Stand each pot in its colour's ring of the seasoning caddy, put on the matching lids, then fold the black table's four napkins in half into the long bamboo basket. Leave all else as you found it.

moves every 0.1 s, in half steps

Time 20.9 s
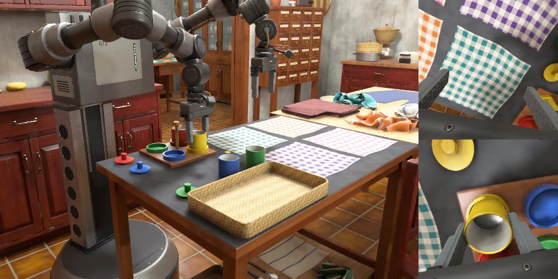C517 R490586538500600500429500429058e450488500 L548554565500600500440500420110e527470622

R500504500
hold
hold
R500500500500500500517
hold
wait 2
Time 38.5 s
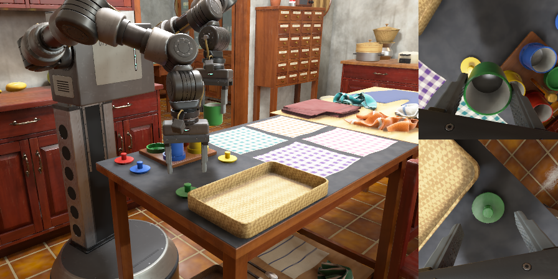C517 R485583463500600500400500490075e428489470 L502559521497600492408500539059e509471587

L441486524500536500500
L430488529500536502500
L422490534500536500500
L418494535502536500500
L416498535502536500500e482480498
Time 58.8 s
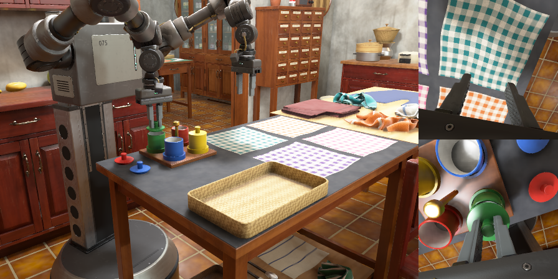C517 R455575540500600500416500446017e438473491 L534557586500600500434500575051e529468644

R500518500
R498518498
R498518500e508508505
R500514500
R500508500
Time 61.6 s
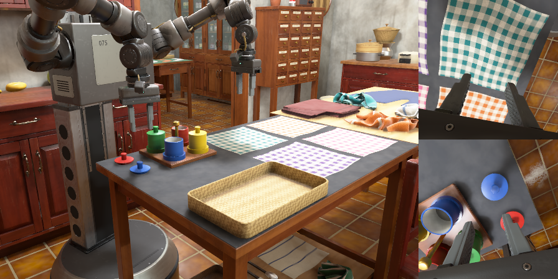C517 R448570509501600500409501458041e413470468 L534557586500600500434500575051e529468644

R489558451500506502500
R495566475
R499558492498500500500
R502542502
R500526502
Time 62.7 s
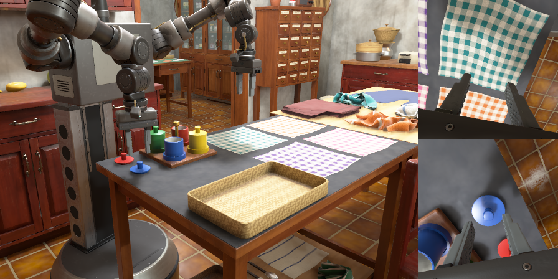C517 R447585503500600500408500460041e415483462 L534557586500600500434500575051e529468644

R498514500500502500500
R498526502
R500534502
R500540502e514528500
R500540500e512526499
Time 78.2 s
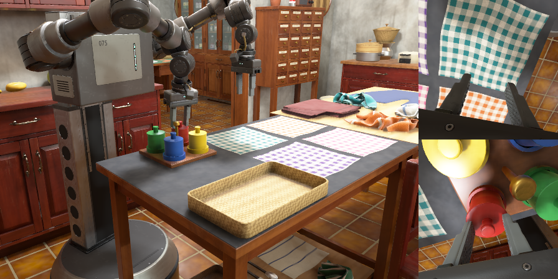C517 R474579556491599513418500442041e448481502 L534557586500600500434500575051e529468644

R500466498
R502448496e482456502
R505428492
R509422489500502500500
R514440485498512500500
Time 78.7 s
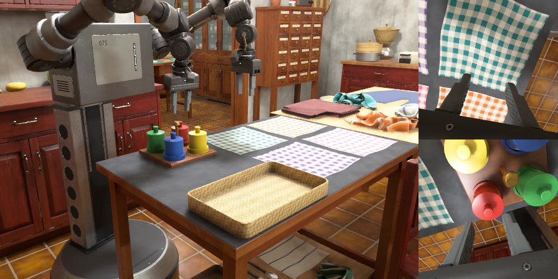C517 R475564555492599513418500443041e443471502 L534557586500600500434500575051e529468644

R514466483496524502500
R512482485496530502500
R512488485496534502500
R514492483496534500500
R514494481496534500500
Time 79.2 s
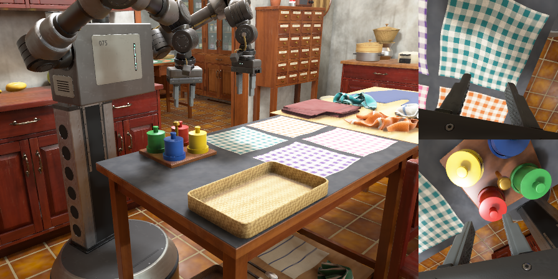C517 R478560551494599511405498468041e441468500 L534557586500600500434500575051e529468644

R514494479496534500500
R516496480496536502500
R516496480496536502500
R516496480496536500500
R516494480496534500500
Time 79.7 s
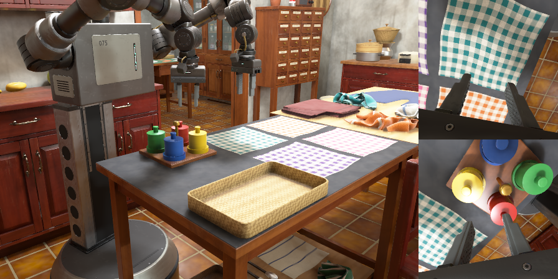C517 R482559546497599510400497495041e441469499 L534557586500600500434500575051e529468644

R516494480496534500500
R514494479494534501500
R514496479494534501500
R516496480496534502500
R516496480496534500500
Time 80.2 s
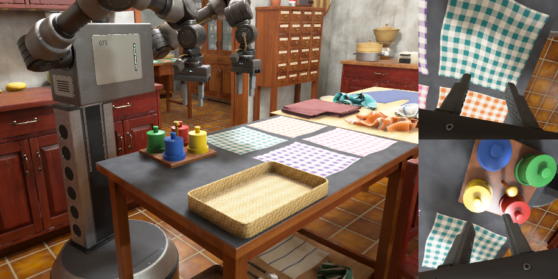C517 R487557540498600506404497528041e441469498 L534557586500600500434500575051e529468644

R516494480496534500500
R514494479496534500500
R514494479496536500500
R514494479496536500500
R517494478494534501500
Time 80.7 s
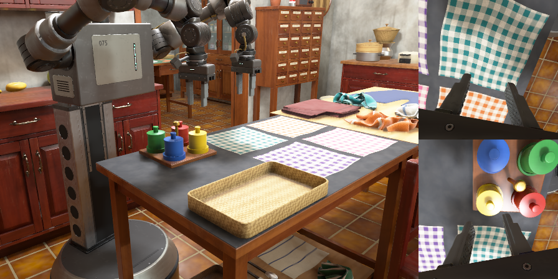C517 R491556535500600503417498556041e441470498 L534557586500600500434500575051e529468644

R516496480496532502500
R514496483496530500500
R509496487496524500500
R507496491498516500500e501492508
R505498492498510500500e499488510
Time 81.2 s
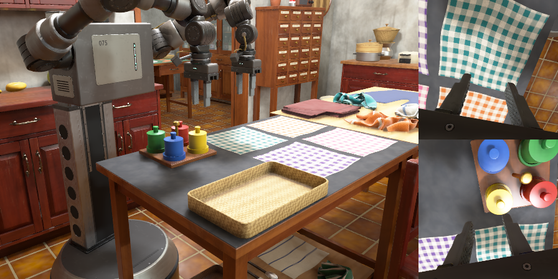C517 R494555532500600500431499572041e442470500 L534557586500600500434500575051e529468644

hold
hold
hold
B500500501
B500500507
B500500518
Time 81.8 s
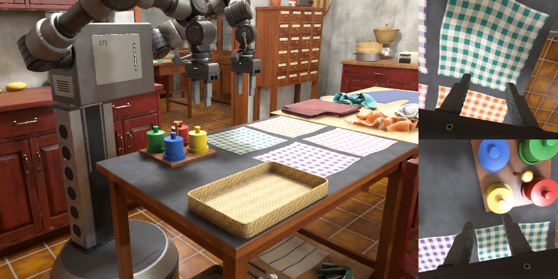C517 R494555532500600500431500572041e443469501 L534557587500600500433500575051e528468645

B500500533
R502498504 L502500504 B500500546
L501500506500500500500 B500500558
B500500567
R500500502 B500500573
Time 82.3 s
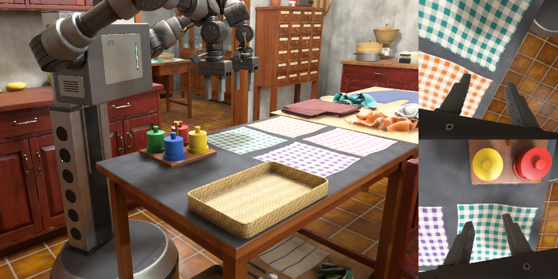C517 R506555554500600500418500558041e459469511 L535557615500600500420500561051e519468668

R500500502 B500500577
B500500580
L498500502 B500500580
B500500575
B500500570
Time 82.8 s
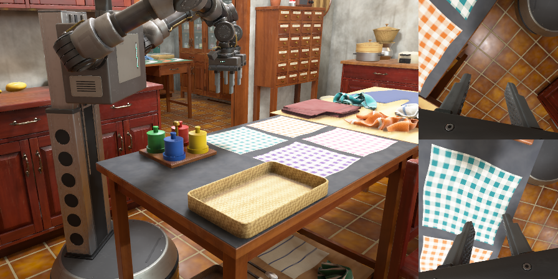C517 R515555584500600500406500535041e482469534 L527557651500600500408500539051e495468701

L500498498 B500500560
B500500550
L500498496 B500500539
R500500496 B500500525
L500500496 B500500512
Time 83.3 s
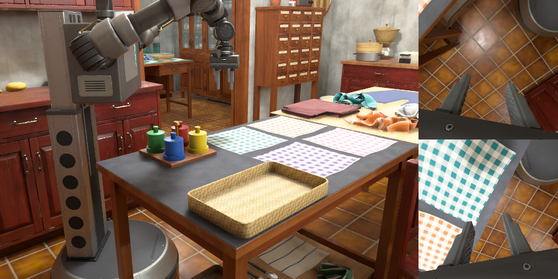C517 R516555605500600500402500519041e492469549 L516557673500600500403500522051e478468716

R501500494 L503500494
B500500501
B500500503
L498500502 B500500505
B500500507
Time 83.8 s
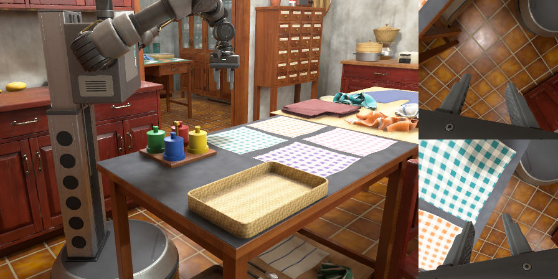C517 R516555606500600500402500517041e492469550 L516557674500600500402500521051e476468717

B500500508
B500500510
B500500511
B500500513
B500500514
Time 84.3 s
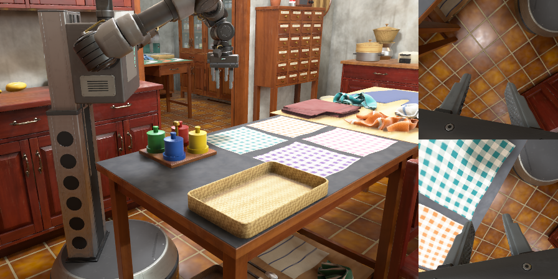C517 R515555611500600500401500514041e494469554 L513557679500600500402500517051e472468720

B500500515
B500500515
B500500516
B500500517
B500500518
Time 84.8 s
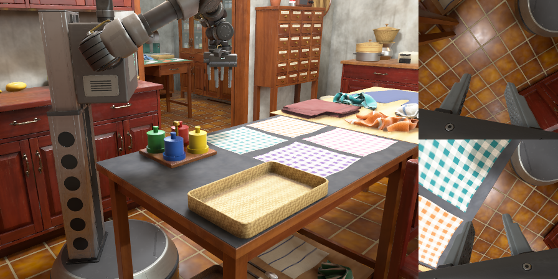C517 R515555618500600500400500508041e497469560 L508557686500600500401500512051e465468724

B500500518
B500500519
B500500518
B500500519
B500500518
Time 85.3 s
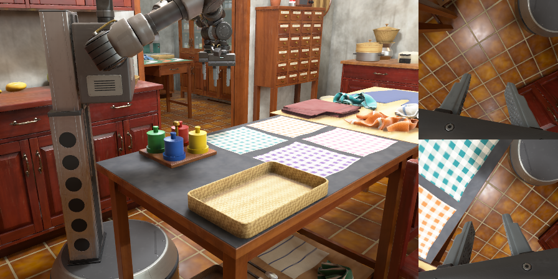C517 R513555626500600500400500501041e499469567 L502557693500600500400500505051e457468729

B500500518
B500500518
B500500517
B500500516
B500500516
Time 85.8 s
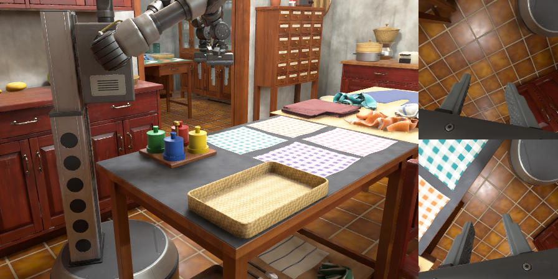C517 R511555634500600500400500495041e501469574 L496557700500600500400500499051e449468733

B500500515
B500500514
B500500512
B500500512
B500500510
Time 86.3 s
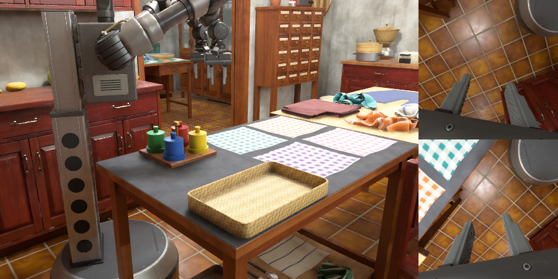C517 R510555639500600500400500490041e502469579 L491557705500600500400500494051e442468735

B500500509
B500500507
B500500505
B500500503
B500500502
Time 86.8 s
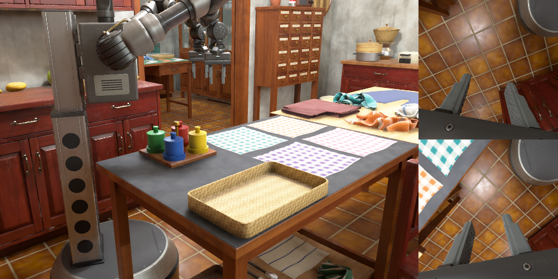C517 R509555642500600500401500488041e503469581 L489557706500600500400500492051e439468737

hold
hold
hold
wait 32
B497500500
B486500500
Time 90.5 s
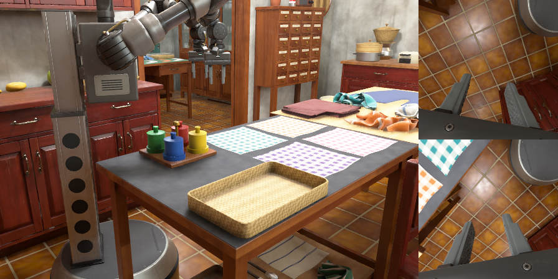C517 R509555642500600500401500488041e503469582 L489557707500600500400500492051e439468737

B471500500
B458500500
B454500500
B458500500
B471500500
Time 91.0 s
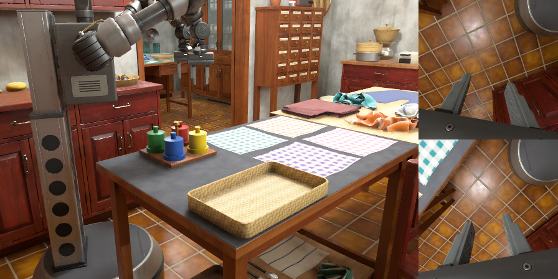C517 R489554636501600500401501488041e484469576 L469557701501600500400501492051e420468731

B487500502
B498500511
B502500527
L498500502 B501500544
R492496503 L492498503 B500500558
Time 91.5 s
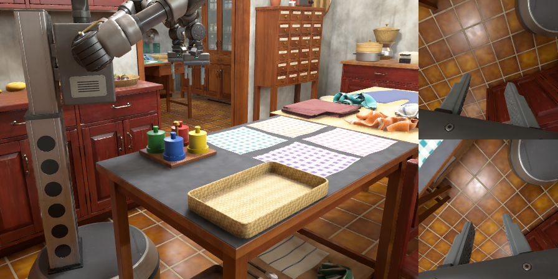C517 R485555643500600500402500482041e483469583 L461558706500600500401500485051e408468733

R491496505 L492498503 B499500567
B500500571
L500500500 B500500570
B500500565
R500500498 B500500554
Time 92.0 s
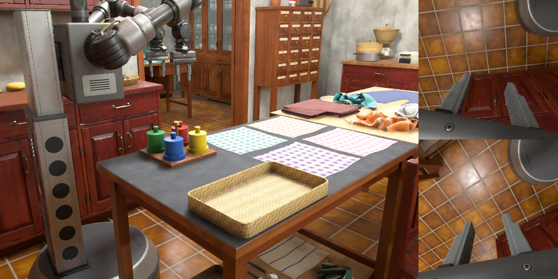C517 R471555667500600500408500460041e482469610 L433557724500600500407500464051e373468738

L500498498 B500500541
B500500524
R504500496 B502500508
L506500497 B508500500
R504500496 B516500498
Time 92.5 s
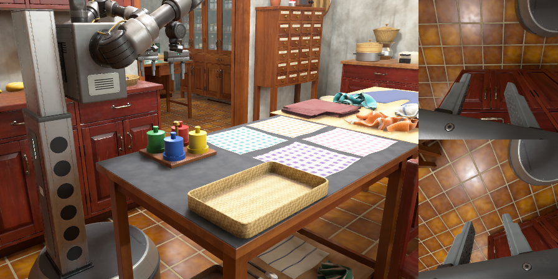C517 R464554677500600500413500451041e481469620 L420557730500600500411500455051e363468739

B525500499
B535500499
B543500500
R504502502 B550500500
B556500500
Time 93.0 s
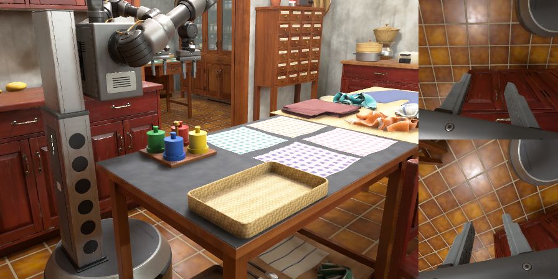C517 R478555689500600500413500451041e496469631 L435557742500600500411500455051e378468750

B563500500
B567500500
B571500499
B573500499
B573500500
